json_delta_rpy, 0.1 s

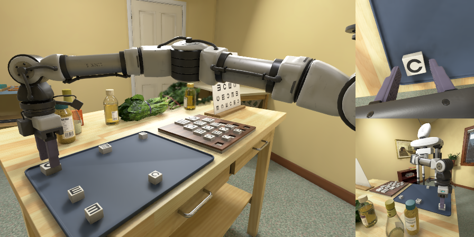R 829 313 41, 0 0 -100, -100 -8 0, 51. Base. Camera 284 430 288, 63 -72 -29, -75 -66 1

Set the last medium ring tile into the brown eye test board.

{"arm": {"position": {"x": 0.5, "y": 0.5, "z": -4.3}}}
